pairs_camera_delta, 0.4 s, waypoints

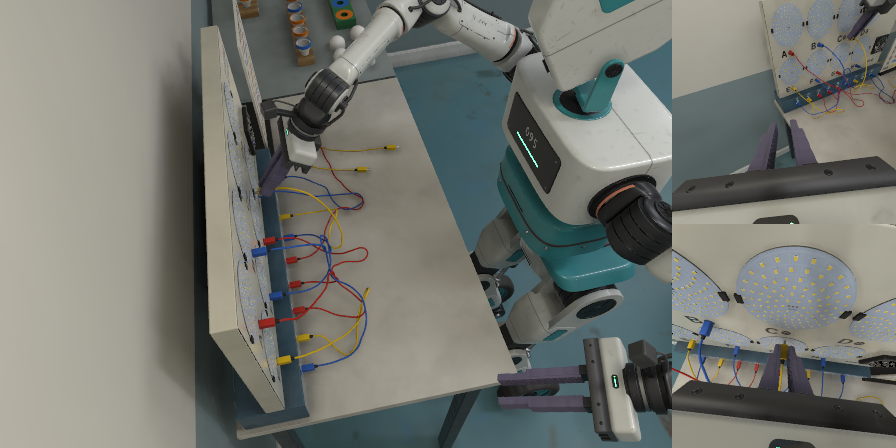R -145 -78 1022, -50 59 64, -18 -79 59, 12. L 263 256 755, -81 21 54, 16 -81 56, 24. Base. Camera 1087, -8 -58 -81

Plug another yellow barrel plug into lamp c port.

R: position x=-19 y=+3 z=-2 grip=-12 | L: position x=+0 y=+0 z=+0 | base forward=+0 left=+0 turn_left=+0.0
